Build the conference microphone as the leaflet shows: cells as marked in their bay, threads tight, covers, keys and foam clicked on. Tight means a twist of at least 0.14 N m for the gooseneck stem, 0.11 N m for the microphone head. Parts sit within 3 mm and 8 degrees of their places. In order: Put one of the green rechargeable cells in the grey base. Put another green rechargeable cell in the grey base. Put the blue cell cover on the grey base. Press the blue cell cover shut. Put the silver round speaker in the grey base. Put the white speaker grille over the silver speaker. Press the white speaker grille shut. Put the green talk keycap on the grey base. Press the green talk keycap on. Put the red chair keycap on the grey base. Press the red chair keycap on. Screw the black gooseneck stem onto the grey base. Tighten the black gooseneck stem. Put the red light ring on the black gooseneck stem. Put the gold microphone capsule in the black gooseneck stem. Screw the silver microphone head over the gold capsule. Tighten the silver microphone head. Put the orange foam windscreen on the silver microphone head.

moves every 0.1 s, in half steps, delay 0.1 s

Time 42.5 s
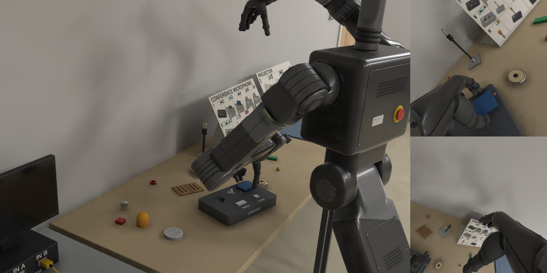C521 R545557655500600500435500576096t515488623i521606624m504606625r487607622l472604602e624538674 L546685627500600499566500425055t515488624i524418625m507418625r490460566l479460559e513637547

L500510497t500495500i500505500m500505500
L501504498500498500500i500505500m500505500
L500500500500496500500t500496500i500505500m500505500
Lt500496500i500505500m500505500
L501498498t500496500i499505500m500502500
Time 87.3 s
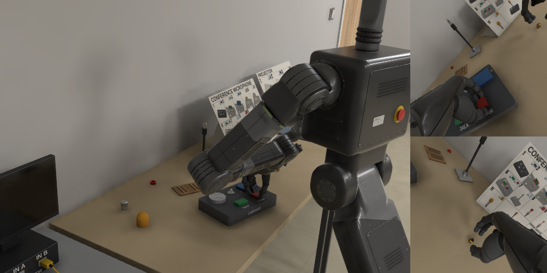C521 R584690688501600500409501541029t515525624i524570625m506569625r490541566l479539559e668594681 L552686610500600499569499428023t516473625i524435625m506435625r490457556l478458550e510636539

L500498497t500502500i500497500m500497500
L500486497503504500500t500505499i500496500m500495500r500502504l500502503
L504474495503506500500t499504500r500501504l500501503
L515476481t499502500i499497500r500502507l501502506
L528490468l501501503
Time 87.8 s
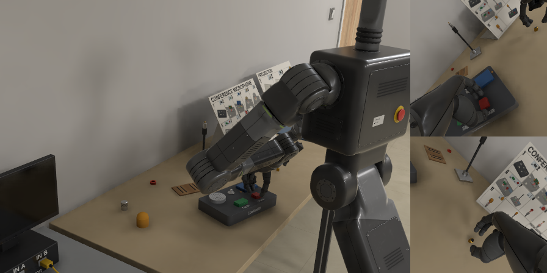C521 R584690688501600500409501541029t515525624i524570625m506569625r490541566l479539559e668594681 L553683609500600500567500426033t516478625i524430625m506430625r490459561l478460554e510635539

L523506472r500500503
L510516488r500500502l500500502
L500520497r500500502e500498500
L500522497
L501522496r500500501l500500502
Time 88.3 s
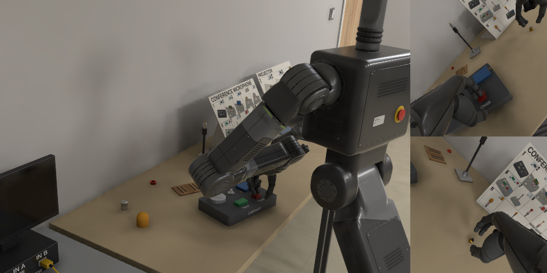C521 R584690688501600500409501541029t515525624i524570625m506569625r490541566l479539559e668594681 L556684606499600502567502426031t515478625i523431624m506431624r490459565l478460558e511636537

L501516496m501497502
L501502496i501497502m501496502l501500501
L498490499i501497502m501496502
L485488516m501497501
L472492529m500499500
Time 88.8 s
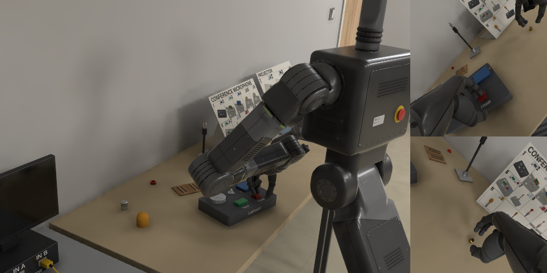C521 R584690688501600500409501541029t515525624i524570625m506569625r490541566l479539559e668594681 L555683607500600500567500426034t515478625i524428626m507428626r490459566l479460559e511636538

L476502524i500501500m500501500
L488512508
L498516499500504500500i500501499
L500520497t500497500i500506499m499504499
Lt500494500i500507500m499506500
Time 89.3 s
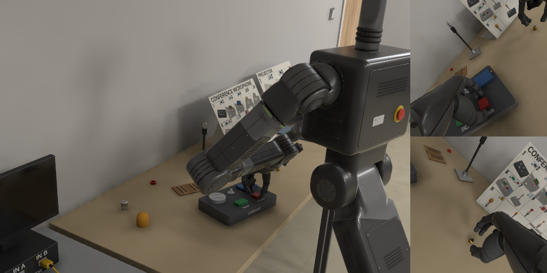C521 R584690688501600500409501541029t515525624i524570625m506569625r490541566l479539559e668594681 L552686610500600500566500425032t515477625i524431625m507430626r490459566l479460559e510635538

L501504498501498498500i500505500m500506500
L501500498501496498500t500495500i500506500m500505500
Lt500495500i500506500m500506500
Lt500497499i499503499m500502499
Lt501488496i499505497m500505497r500500498l500500499
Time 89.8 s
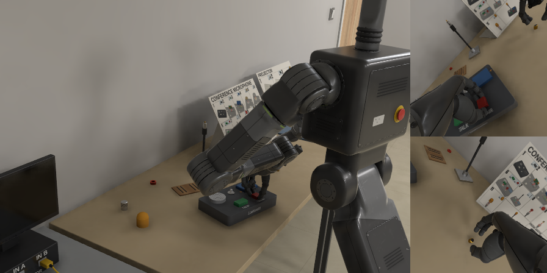C521 R584690688501600500409501541029t515525624i524570625m506569625r490541566l479539559e668594681 L552686610500600500567500426021t515472625i524437626m506436626r490459566l479460559e510635538

Lt502480493i498509496m500508495r500500497l500500497
L500498497t502478493i498511497m499510496e495496506
L498494499t502480493i498511497r500500497l501500498
L498490499r500500497l501499498
Ll500500498
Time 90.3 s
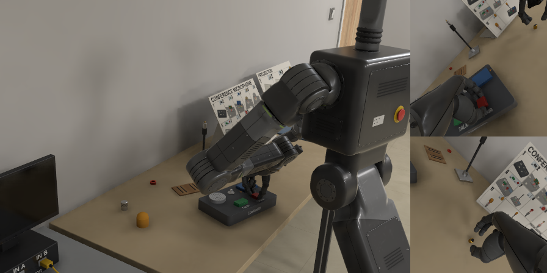C521 R584690688501600500409501541029t515525624i524570625m506569625r490541566l479539559e668594681 L553687610500600500567500426019t515470624i523437626m506436625r490459562l479460556e510635538

Lr500500497l500500498
hold
Lr500499497l500499498
hold
Lt501490497i499506498m500505498r500500499l500500499
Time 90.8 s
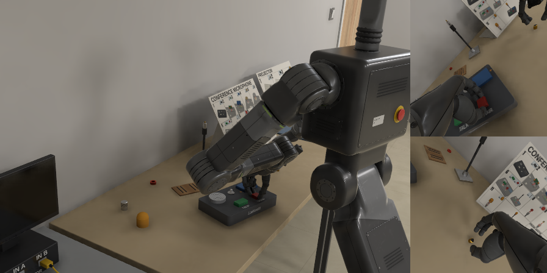C521 R584690688501600500409501541029t515525624i524570625m506569625r490541566l479539559e668594681 L553686610500600500567500426019t515470624i523437626m506436625r490459558l479459553e510635538

L498492499500496500500t500499500i500499500m500500501r500501501l500501501
L498492499500494500500t500501500m500499500
Lt500501500i500498500m500498500r500500501
L500486497t500501499i500497500m500498499
L498468499t500502500i500497500m500497500
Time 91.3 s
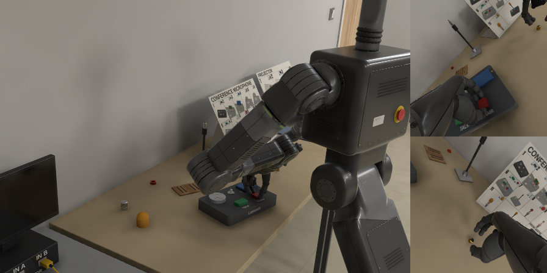C521 R584690688501600500409501541029t515525624i524570625m506569625r490541566l479539559e668594681 L552685610500600500569500428023t515473624i523435626m506434626r491460559l478460553e510635539

L490444512t500504500i500495500m500495500r500500502l501500502
L475422534500498500500t500505500i500494500m500494500r500500503l500500503
L461408556500496500500r500500504l500500503e479468555
L451404571500494500500i500498500r499500504l500500503e476460565
L443404580500494500500
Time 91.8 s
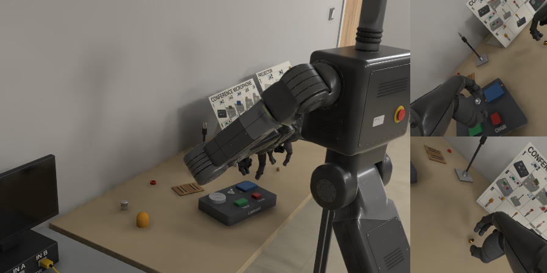C521 R584690688501600500409501541029t515525624i524570625m506569625r490541566l479539559e668594681 L546666620500600500571500429036t515478624i523428626m506427625r490460563l478460557e506630548

L441406583500494500500r500500502l500500502
L440412585500496500500r500500502
L440418588500496500500e487448564
L435426594500494500500l501501501e490446564
L431434599e497448562
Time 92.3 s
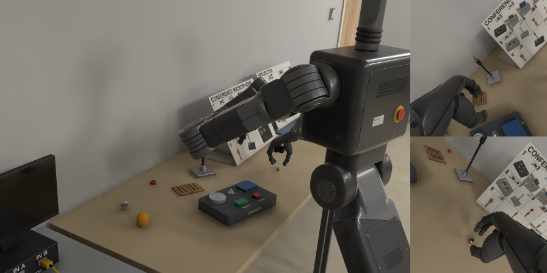C521 R584690688501600500409501541029t515525624i524570625m506569625r490541566l479539559e668594681 L530645643500600499574499433036t515479624i523428626m506427625r490460566l478461559e503617565

L429448602502496501500e504452559
L426462605502494501500e509454559
L426476602502494501500e517458559
L431488596502496501500e522462556
L443502577503496503500
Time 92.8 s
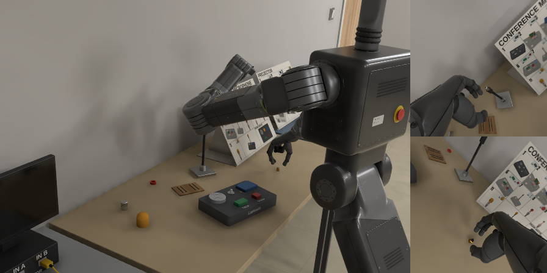C521 R584690688501600500409501541029t515525624i524570625m506569625r490541566l479539559e668594681 L514637667501600499576498435036t515479624i523428626m506427625r490460566l479461560e504608577

L467522545
L483528517
hold
hold
hold
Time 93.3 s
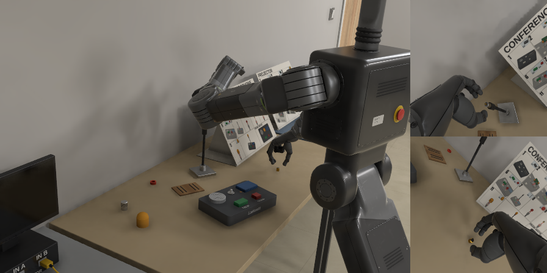C521 R584690688501600500409501541029t515525624i524570625m506569625r490541566l479539559e668594681 L508640676500600500577500437036t515479624i523428626m506427625r490460566l479461560e508605583

L500500497
hold
hold
L501520498500502500500i500501500m500501500
L503542497501506498500t501494499i500504499m500504499r500500499l500500499
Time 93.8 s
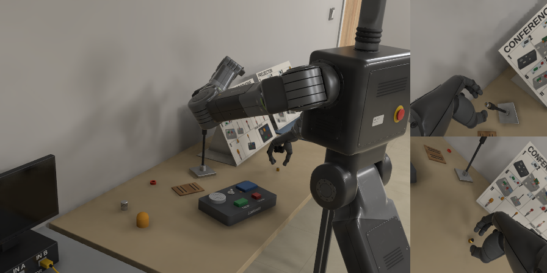C521 R584690688501600500409501541029t515525624i524570625m506569625r490541566l479539559e668594681 L508641676500600500577500436036t515479624i523428626m506427625r490460566l479461560e508606583

L503552497t500499501i500502500m500502500r500499500l500499500
L498546496500502500500t500498500i500502500m500502500r500500499
L500542497t501492499i500505500m500504499r500500498l500500498
L500538497t500496500i500504500m500505500r500500501l500501500
L500522497500496500500i500505500r500500501
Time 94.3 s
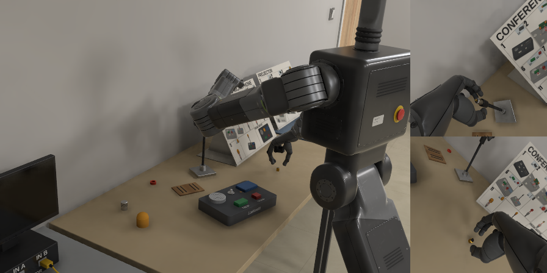C521 R584690688501600500409501541029t515525624i524570625m506569625r490541566l479539559e668594681 L508654676500600500576500435022t516471624i523434625m506433625r490460565l479461559e510611581

L500508497500494500500t499499501i500504500m500504501l500500501
Lt500497500i500505500m500505500
Lt500496500i500505500m500505500
Lt500496500i500505500m500505500
Lt500496500i500503500m500505500
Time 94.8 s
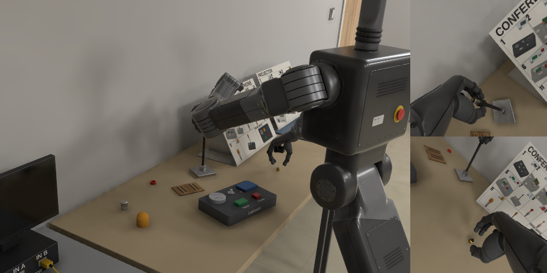C521 R584690688501600500409501541029t515525624i524570625m506569625r490541566l479539559e668594681 L508655676500600499577499437015t515469624i524440626m506439625r490460566l478461560e511612582

Lt500501500i500500499m500505500
Lt501493498i499504498m500503498
L500494497t501484495i499508498m500505497r500500497l501500498
L500478497t501482495i499508498m500505497
L501454496t501484495m500506497r500500497l501499497
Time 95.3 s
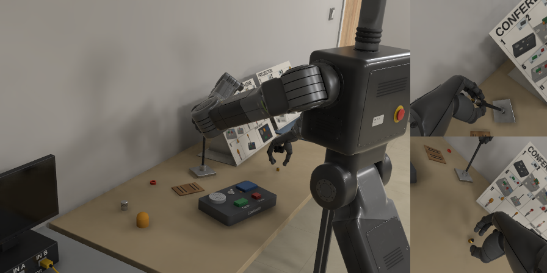C521 R584690688501600500409501541029t515525624i524570625m506569625r490541566l479539559e668594681 L508655676500600499577499437011t515468624i524441625m506442625r490460564l479461558e511612582

L501428480501496498500i498508497m500507497r500500497e480472497
L502408463501492498500t502483495i498509497r500500497l501500498e470468489
L499394443500488500500t502481494i498510497m499509496r500500497l500500498e464466481
L501392429500486500500t502479492i498511496m499510495r500500497l500500498
L501390419500486500500l500500498
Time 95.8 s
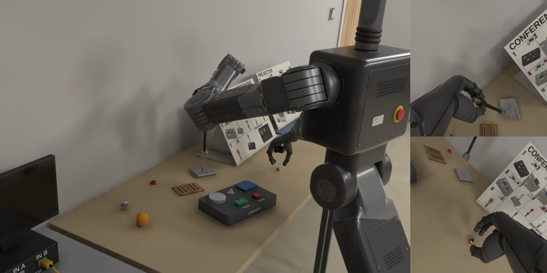C521 R584690688501600500409501541029t515525624i524570625m506569625r490541566l479539559e668594681 L508632666500600501582500442010t515467624i524441626m506442625r490460560l479460554e504605578

L503392413498486499500i498512495r500499497l500499498
L508402407498486499500l500499498e461452472
L516414400497486500500e452432461
L532442393497486500500e446410452
L549476388498486499500t503480493r499499499l500499499e451402446
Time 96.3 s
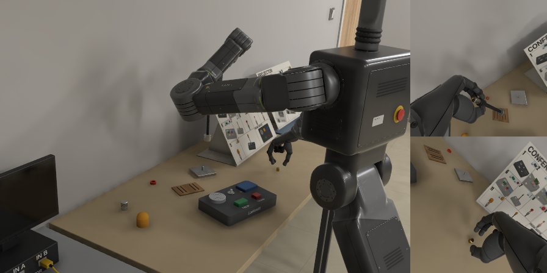C521 R584690688501600500409501541029t515525624i524570625m506569625r490541566l479539559e668594681 L511611646500600501587500451010t515467624i525442625m506442625r490459557l478459552e496596572

L561520395498486499500e465424454
L567552407498486499500e485454478
L567580420497486497500r500498500e497486495
L559592432497486497500e505504507
L547596448498486499500e507498516
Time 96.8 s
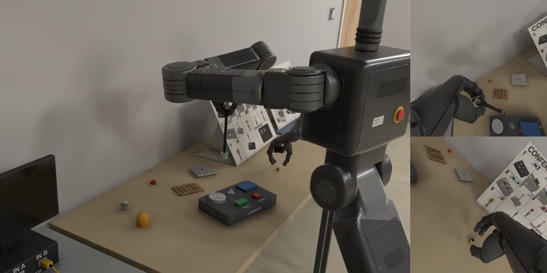C521 R584690688501600500409501541029t515525624i524570625m506569625r490541566l479539559e668594681 L527624621500600501593500463010t515467624i525442625m506442625r490457556l478458551e489581564

L534596461498488499500e508490522
L519578477498492499500e508492519
L509550489498494499500e506490515
L501524496e504492508
Le502494504
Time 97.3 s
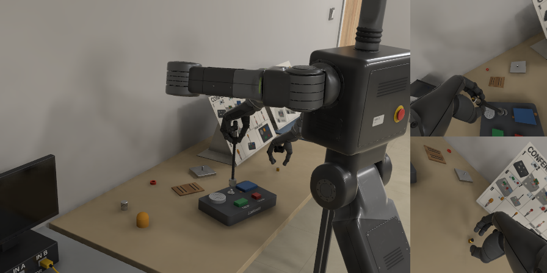C521 R584690688501600500409501541029t515525624i524570625m506569625r490541566l479539559e668594681 L532641616500600500595500470010t515467624i525442625m506442625r490457556l478458551e490580568

L500500497
hold
Lt504480493i496513495m500509496
hold
L501498496502500501500
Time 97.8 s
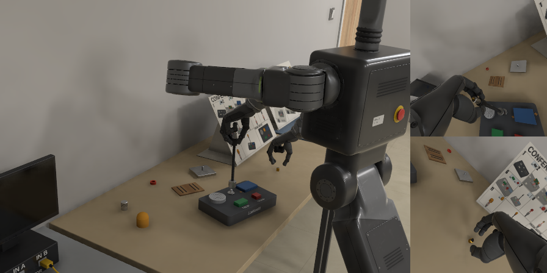C521 R584690688501600500409501541029t515525624i524570625m506569625r490541566l479539559e668594681 L532641616501600500595499470010t515467624i524442625m506442625r490457556l478458551e490579568

L502504494505500504500
L503510493506500505500e504496508
L503512493e505492509
L501512496503500503500e504490508
L500514497e502494507
